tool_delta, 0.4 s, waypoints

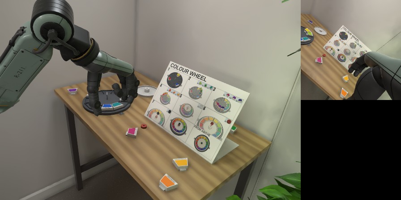R -85 301 537, 6 100 2, 71 -6 70, 78, tips 19 8 149, 31 104 150, 8 105 150, -13 48 80. Base. Camera 615, 2 47 88, 100 -5 0

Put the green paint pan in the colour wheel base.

R501501500500500500500t500500500i500500500m500500500r500500500 B524500501
